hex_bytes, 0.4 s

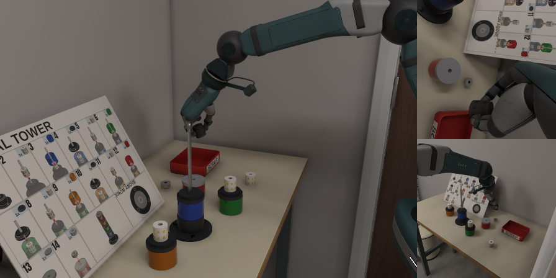R -23 341 1017, 4 84 54, -85 31 -41, 10, tips 15 29 124, 15 65 125, 6 45 63. Camera 506, 0 34 94, 100 0 0

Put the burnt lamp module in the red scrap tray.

6406F2C3F9539397C6FFF800800800800800800800800800
